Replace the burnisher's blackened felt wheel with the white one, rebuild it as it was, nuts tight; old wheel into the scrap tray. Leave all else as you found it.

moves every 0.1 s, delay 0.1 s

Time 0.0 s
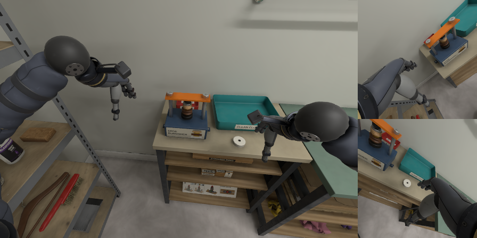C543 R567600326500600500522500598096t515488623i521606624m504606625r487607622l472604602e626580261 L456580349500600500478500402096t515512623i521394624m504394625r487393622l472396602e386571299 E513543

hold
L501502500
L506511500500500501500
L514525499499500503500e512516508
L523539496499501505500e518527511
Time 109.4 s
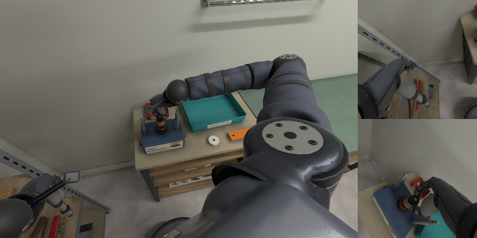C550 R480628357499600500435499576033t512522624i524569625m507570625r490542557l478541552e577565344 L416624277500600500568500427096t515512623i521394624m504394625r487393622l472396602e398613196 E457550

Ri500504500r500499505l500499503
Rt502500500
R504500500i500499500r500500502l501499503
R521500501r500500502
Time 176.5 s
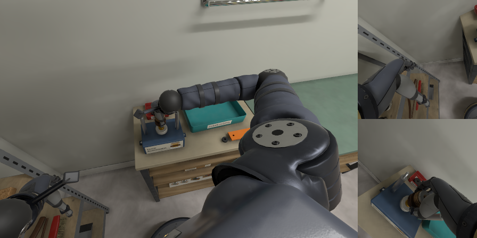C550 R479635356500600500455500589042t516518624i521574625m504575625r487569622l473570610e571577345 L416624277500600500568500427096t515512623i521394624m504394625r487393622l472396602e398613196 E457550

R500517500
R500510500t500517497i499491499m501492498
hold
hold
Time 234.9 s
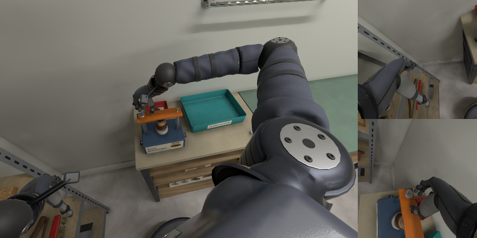C551 R464620360500600500411500545036t516522624i524573625m507573625r490541566l479539559e567556349 L416624277500600500568500427096t515512623i521394624m504394625r487393622l472396602e398613195 E457550

R467499452e464499509
R496498448m500501500 L498500496
R523496464t518510502
R538499511t505505500
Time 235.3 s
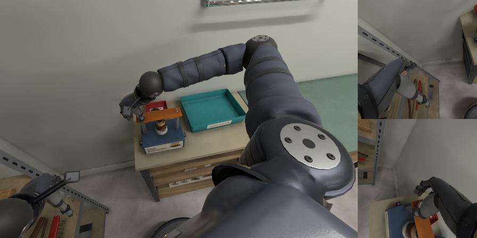C550 R461620345500600501411500545036t515521625i524572625m506572625r490541566l479539559e561556352 L416624277500600500568500427096t515512623i521394624m504394625r487393622l472396602e399613196 E457550

R533501547t501501500 L501500501
R507502554m498494499 L501500503
R480504534m498491499e475496509
R463500489t499500500m500498500 L501500502
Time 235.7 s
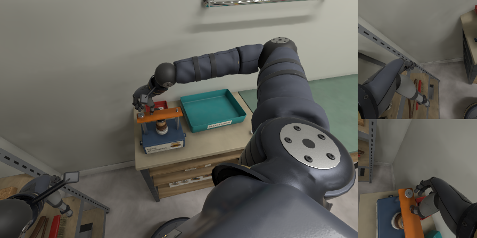C551 R462620360500600500411500545035t516522625i524572625m506572625r490541566l479539559e563555350 L416624277500600500568500427096t515512623i521394624m504394625r487393622l472396602e397613195 E457550

R466499453
R495498450 L498500496
R522497464t520508502m500501500
R536499511
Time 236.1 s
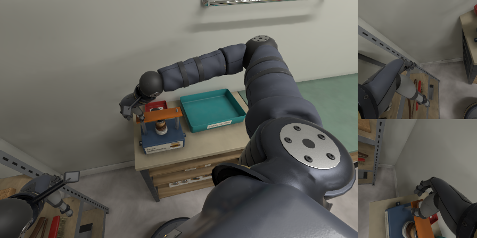C550 R461619345500600501411500545036t514520625i524572625m506572626r490541566l479539559e561556352 L416624277500600500568500427096t515512623i521394624m504394625r487393622l472396602e399613196 E457550

R532501546t502501500e536494489
R507502554t499500500
R481504534m498492498
R465501489m500498499 L501500502
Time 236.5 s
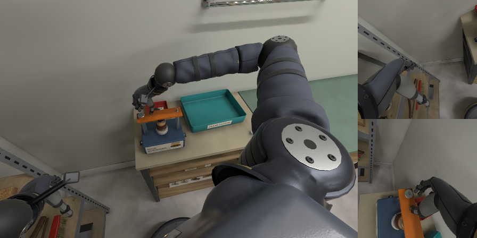C551 R462620360500600500411500545035t515522625i524572625m506572625r490541566l479539559e563555350 L416624276500600500568500427096t515512623i521394624m504394625r488393622l472396602e397613195 E457550

R467499453
R495498450 L498500497
R521496466t517510501e518499495
R536499512e538494490 L500500498
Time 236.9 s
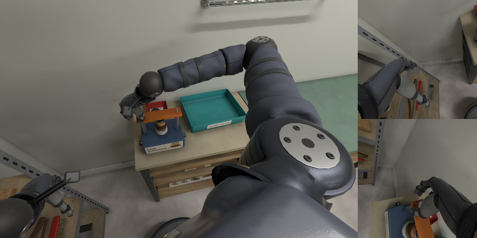C550 R461620345500600501411500545036t514521625i524572625m506572625r490541566l479539559e561556352 L416624277500600500568500427096t515512623i521394624m504394625r487393622l472396602e399613196 E457550

R533500543t501501500
R509502533
R486504505m498492499
R482502491i499493500m499498500 L501500502
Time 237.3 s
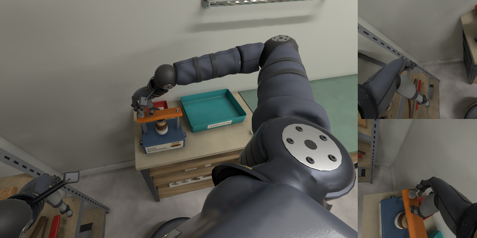C551 R463620353499600500411499545036t515522625i524573625m506572625r490541566l479539559e564555350 L416624276500600500568500427096t515512623i521394624m504394625r488393622l472396602e398613195 E457550

R491499494i500497500m500500501
Ri500500501m500501500 L499499498
Ri500501500 L501499499
hold
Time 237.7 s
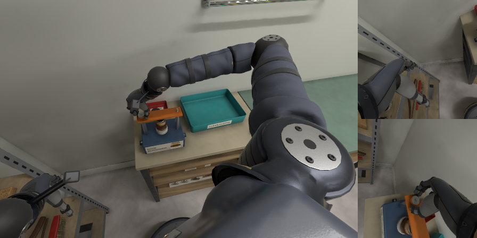C550 R461619352500600500411500545035t515522625i524571626m506572625r490541566l479539559e562555351 L416624277500600500568500427096t515512623i521394624m504394625r487393622l472396602e398613196 E457550

hold
hold
R499500499
hold
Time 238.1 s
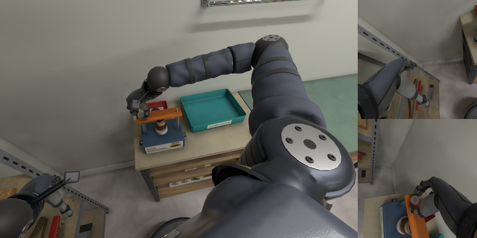C550 R461619352500600500411500545035t515522625i524572625m506572625r490541566l479539559e562555351 L416624277500600500568500427096t515512623i521394624m504394625r487393622l472396602e398613196 E457550

R500500500
hold
hold
R500500500
hold
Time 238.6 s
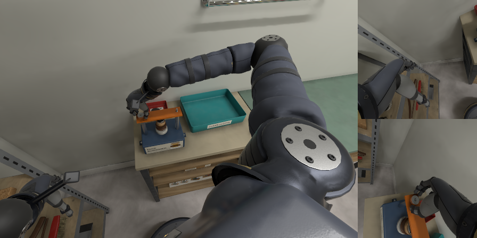C550 R461620352500600500411500545035t515522625i524572625m506572625r490541566l479539559e562555351 L416624277500600500568500427096t515512623i521394624m504394625r487393622l472396602e398613196 E457550

hold
R500501500t500506500i500495500m500495500
hold
Rt500506500i500495500
Rt500502500i500495500m500495500
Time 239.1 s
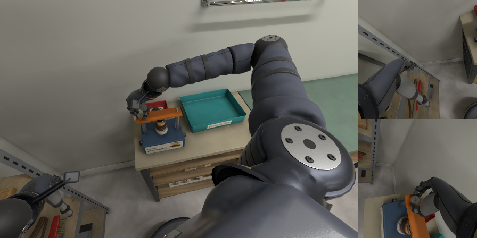C550 R461620352500600500411500545026t515526625i524567625m506568625r490541566l479539559e562555351 L416624277500600500568500427096t515512623i521394624m504394625r487393622l472396602e398613196 E457550

R500500500t500500499i500495500m500495500
Ri500495500
Ri500499500m500495500
Rt500508499i500497499m500498499
Rt501521495i499492497m500493497r500500498l500500498
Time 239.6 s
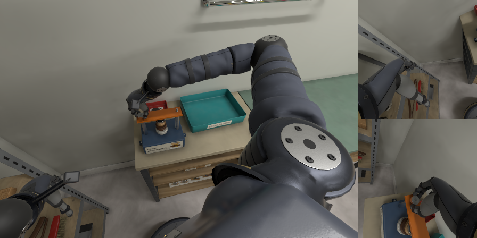C550 R461620353500600500411500545023t515525624i524563626m506563626r490541566l479539559e562555351 L416624277500600500568500427096t515512623i521394624m504394625r487393622l472396602e398613196 E457550

Rt503530490i498487495m500489494r500500497
R500500500500507500500t502524493i498490497m500491496l501500497
R500500500500520500500i498488496m500490495r500500497
R500500500500528500500t502523492r500500497l501501497
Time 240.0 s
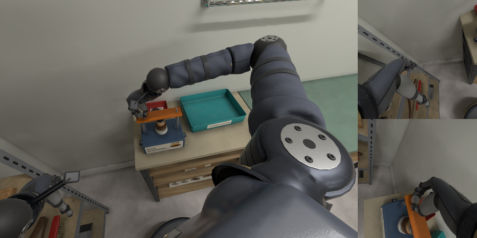C550 R461620352500600500418500557019t514529624i524562625m507563625r490541562l479539557e560556352 L416624277500600500568500427096t515512623i521394624m504394625r487393622l472396602e398613196 E457550

R500500501500531500500t504523492m499488495
R500500501500531500500t507526491i497488496m499486495r500500497l500500498e475502505
R500500501500531500500t510529489i497487495m498484493l500500498
R501500501500531500500t512531487i497486494m499483492r500501497l500500498
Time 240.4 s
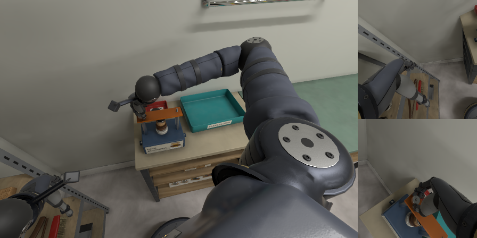C550 R461620352500600500452500588018t509529624i524561625m507564625r490540559l479540554e551558354 L416624277500600500568500427096t515512623i521394624m504394625r487393622l472396602e398613196 E457550

R501500501500531499500t513532487i497486495l500501498e469501503
R501500501500532499500t515531487
R501500501500532499500t516531487m498482491r499501499l500501499
R501500500500525500500t519532487r499501499l500501499
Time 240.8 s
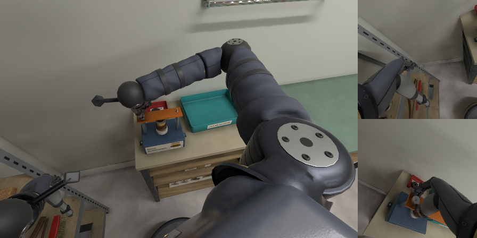C550 R462620353500600500497500600016t507530623i525561625m507562624r490541557l479541552e538560354 L416624277500600500568500427096t515512623i521394624m504394625r487393622l472396602e398613196 E457550

Ri496484493m498485493
R498499499500503500500
Rt521531487i496483493m499486494r500501499
hold
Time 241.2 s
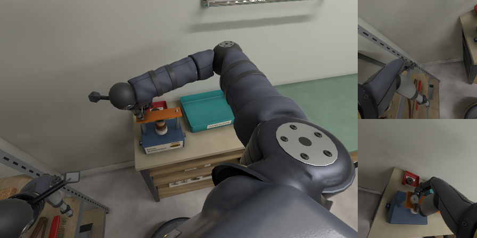C550 R462620353501600500507500600014t509531623i524563625m506558623r490542556l478541551e535561354 L416624277500600500568500427096t515512623i521394624m504394625r487393622l472396602e398613196 E457550

Rt510516495i498490497m500496498
Rt498500500i500499500m500502501r500499500
Rt498499500i500501500m500504501
Rt499497500i500502500m500504501
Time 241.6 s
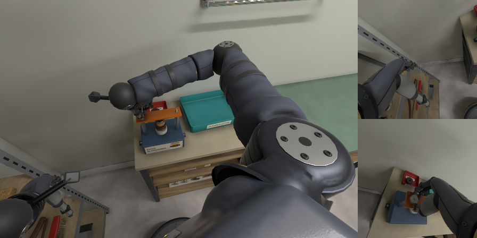C550 R462620353501600500508500600018t507529623i525564626m506560624r490542556l478541551e535561354 L416624277500600500568500427096t515512623i521394624m504394625r487393622l472396602e398613196 E457550

Rt501497500i500503500m500504500
Rt503493500i500508500m500508500r500499502l500499501
Rt506488500i499510500m500515500r500499503l501497503
Rt506491501m501515501r500499507l500498505
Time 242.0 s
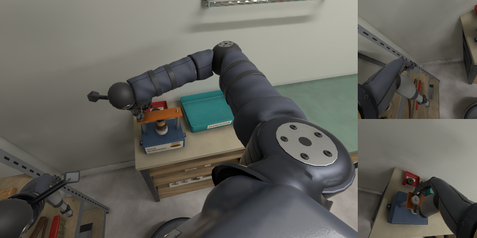C550 R461620352500600500507500600033t510522624i525571626m506570624r490541558l478540552e535561354 L416624277500600500568500427096t515512623i521394624m504394625r487393622l472396602e398613196 E457550

Rm501507501
R501500500t502499501i500502500r500500505l500500502
Rt501501500m500498500r500501503l501500502
Rt501501500r500500502
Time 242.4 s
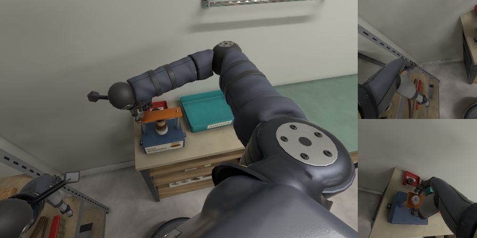C550 R461620352500600500507500600045t514517625i524576626m507577625r490540564l478539556e535561354 L416624277500600500568500427096t515512623i521394624m504394625r487393622l472396602e398613196 E457550

Rr500500502
Rl500500502
hold
R500495500
R500486500l500500501
R504478500
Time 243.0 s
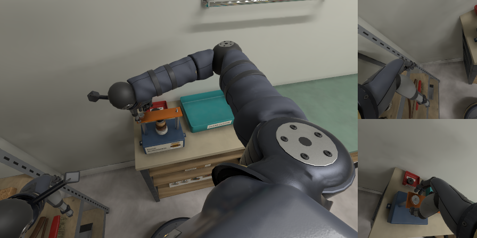C550 R461619352500600500507500600044t515517624i524576626m506577625r490541566l479539559e535559354 L416624277500600500568500427096t515512623i521394624m504394625r487393622l472396602e398613196 E457550

R511474501e512485501
R523478502500498500500
R538486503500495500500
R549495505500492500500
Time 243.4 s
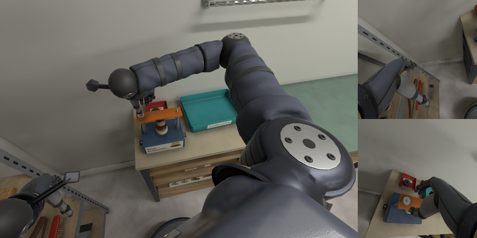C550 R467609353500600500506500600044t515517624i524576626m506577625r490540566l478539559e542555354 L416624277500600500568500427096t515512623i521394624m504394625r487393622l472396602e399613196 E457550

R554501505500490500500
R554506505500488499500
R553509505500487499500
R552511504499487500500
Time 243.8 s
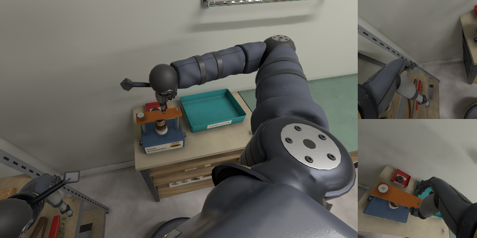C551 R492610356500600501488499599044t515517624i524576626m506577625r490540566l478539559e578556344 L416624277500600500568500427096t515512623i521394624m504394625r487393622l472396602e398613196 E457550

R552513504499486500500
R552514505500485500500
R552515505500485500500
R551516505500484500500e545494439
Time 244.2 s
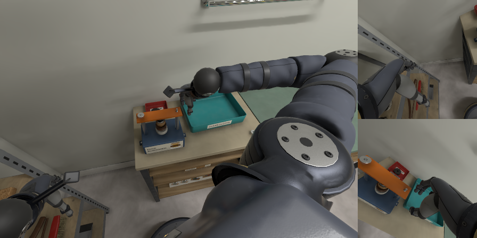C550 R512615357500600500470500595044t515517624i524576626m506577625r490540566l478539559e600555328 L416624277500600500568500427096t515512623i521394624m504394625r487393622l472396602e398613196 E457550

R550517505500483500500e536494440
R550518505500483500500
R550519504500483500500
R546517504500484500500
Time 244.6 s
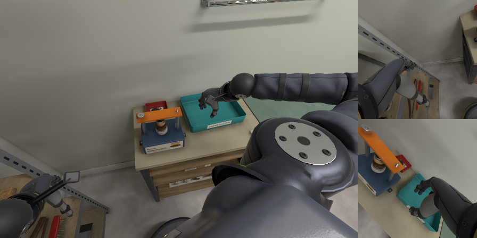C550 R537624360500600499444501583044t515517624i524576626m506577625r490540566l478539559e617549299 L416624277500600500568500427096t515512623i521394624m504394625r487393622l472396602e398613196 E457550

R539515504500486500500
R535515504500488500500
R534515505501489500500e500493495
R534515505501490500500e505515488
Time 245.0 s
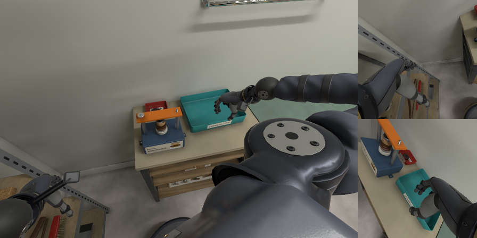C550 R552630361500600499431501572044t515517624i524576626m506577625r490540566l478539559e617541295 L416624277500600500568500427096t515512623i521394624m504394625r487393622l472396602e398613196 E457550

R533515503500489500500e508528483
R537518502500487500500
R542522503500486500500
R544526504500487500500
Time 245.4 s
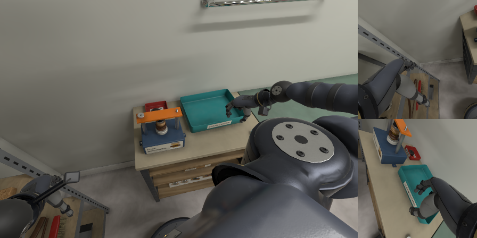C550 R571639364500600500418500558044t515517624i524576626m506577625r490540566l478539559e620555288 L416624277500600500568500427096t515512623i521394624m504394625r487393622l472396602e398613196 E457550

R545528504500488500500
R544529504500488500500e496532504
R542531504500490500500e494531509
R536532504500493499500e492528512
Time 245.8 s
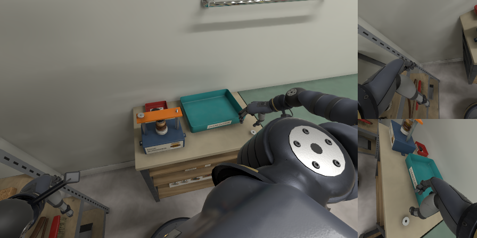C550 R590651365499600500409499542044t515517624i524576626m506577625r490540566l478539559e618569289 L416624277500600500568500427096t515512623i521394624m504394625r487393622l472396602e398613196 E457550

R528532503e492523512
R517526502501499499500e494516511
R508518501e496511508
R503509500e497507502
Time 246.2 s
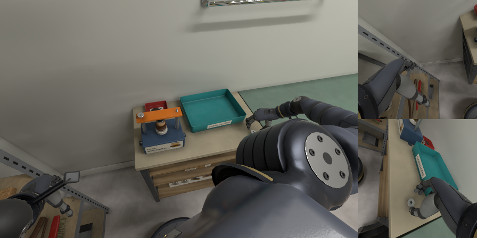C551 R600663366499600500407499538044t515517624i524576626m506577625r490540566l478539559e616576293 L416624277500600500568500427096t515512623i521394624m504394625r487393622l472396602e398613196 E457550

Re499502501
R500500499
hold
hold
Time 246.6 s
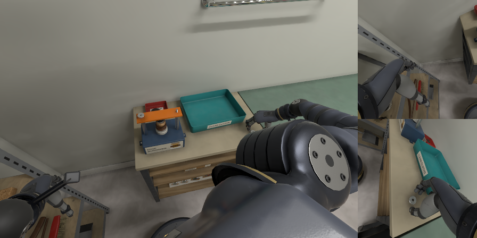C550 R601665366500600501407500538044t515517624i524576626m506577625r490540566l478539559e615578294 L416624277500600500568500427096t515512623i521394624m504394625r487393622l472396602e398613196 E457550

R500506500t500502500i500498500m500498500
R499511500t501506499i499496499m500497499e496513500
R499511501t502524495i499488498m500489497r500500498l501501498e496513500
R499508500t501507499i500496499m500497499r500500499l501500500e497511501
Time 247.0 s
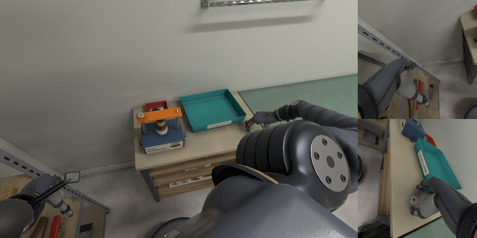C550 R600668367500600501407500538038t515521624i524573625m506574625r490540566l478539559e614582294 L416624277500600500568500427096t515512623i521394624m504394625r487393622l472396602e398613196 E457550

R499504500t501520495i499489498m499489498r500500498l500500498e498506500
Rt499488502i500505501m500504502r500500501l500500501
Rt499486502i500506501l500500501
Rt499484502i501507501m501506502
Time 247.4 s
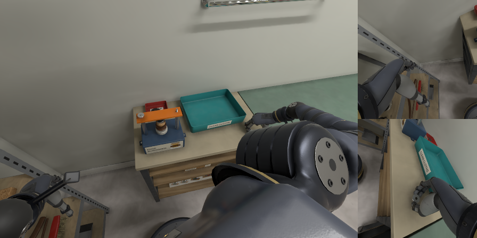C550 R600670367500600501407500538022t516531623i523568624m506568624r490540565l479539558e613583294 L416624277500600500568500427096t515512623i521394624m504394625r487393622l472396602e398613196 E457550

Rt500501501i500497501m500497501
Ri500496500m500495500
Rt500508500i500494500m500494500
Rt500507500i500493500m500494500
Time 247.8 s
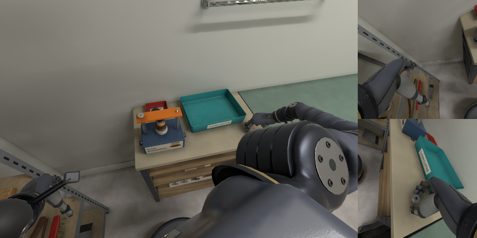C550 R600670367500600501407500538031t515524625i524570626m506569626r490541566l479539559e613583293 L416624277500600500568500427096t515512623i521394624m504394625r487393622l472396602e398613196 E457550

Rt500506500m500494500
Rt500505500i500494500m500494500
Rt500502499i500498499m500498499
Rt501509497i499495498m500496498r500500499l500500499
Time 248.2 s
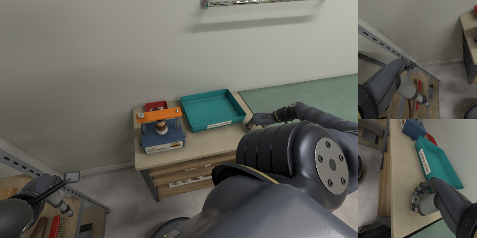C550 R600670367500600501407500538022t515527625i524565626m507564626r490541566l479539559e613583293 L416624277500600500568500427096t515512623i521394624m504394625r487393622l472396602e398613196 E457550

Rt501516495i499493497m499494496r500500497l500500497
Rt502519494i499491497m499492496l501500497
R500498500r500500497
R500492500t502517495r500500497l501501498
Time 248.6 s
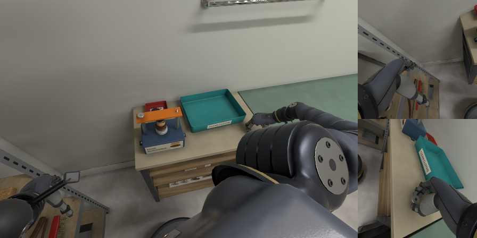C550 R600670367500600501407500538020t515529624i524564625m506564625r490540564l479539557e613583293 L416624277500600500568500427096t515512623i521394624m504394625r487393622l472396602e398613196 E457550

R497485499l500500498
R488479499r500500497l500500498
R478475498r500500497l500500498
R468471498
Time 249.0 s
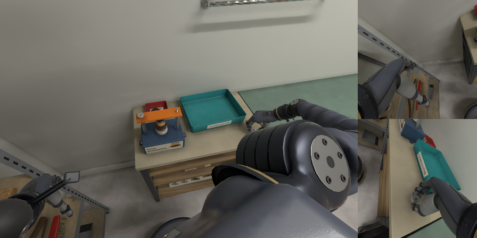C550 R597663366500600501407500538019t515529624i524564625m506563625r490540560l479539554e616577290 L416624277500600500568500427096t515512623i521394624m504394625r487393622l472396602e398613196 E457550

R461469498m500493498r500501497l500501498
R458470498499501500500
R458471498
R457472497500502501500r499501499l500501499
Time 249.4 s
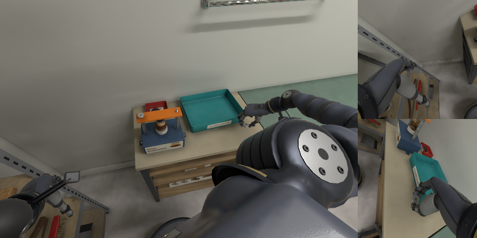C550 R580650365501600500408501539020t515529624i524564625m506564625r490541557l479540552e619568289 L416624277500600500568500427096t515512623i521394624m504394625r487393622l472396602e398613196 E457550

R456472497
R456472497500501500500
R455473498500501500500i498491498m500492497r500501499l500501499
R455475498500502500500
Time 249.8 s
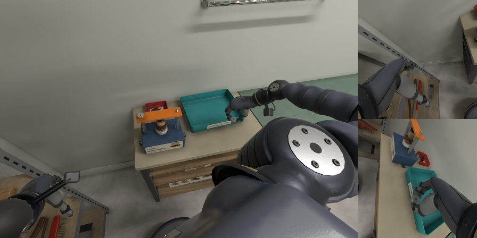C550 R561637364501600500409500540020t515529624i524564625m506564625r490542557l478541551e618560293 L416624277500600500568500427096t515512623i521394624m504394625r487393622l472396602e398613196 E457550

R455475498500502501500
R455475497500502501500e494495518
R455475497
R455476498500502500500
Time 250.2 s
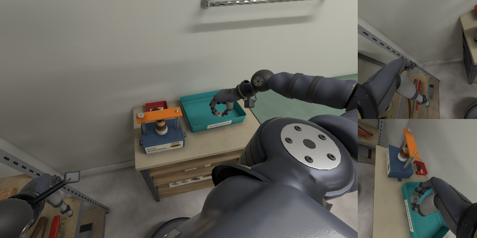C550 R541626363500600500410500543020t515529624i524564626m506564625r490543556l478542551e616556301 L416624277500600500568500427096t515512623i521394624m504394625r487393622l472396602e398613196 E457550

R454477497
R453478497
R452480497500501501500
R453482497500502501500
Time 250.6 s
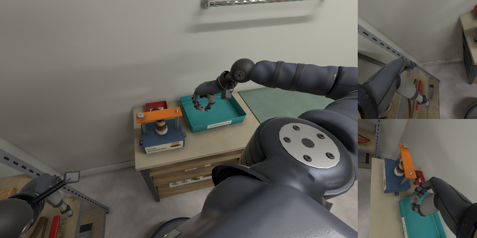C550 R520616362500600500410500544020t515529624i524564626m506564625r490543556l478542551e609555315 L416624277500600500568500427096t515512623i521394624m504394625r487393622l472396602e398613196 E457550

R455485497
R462493498
R471501498
R484507499
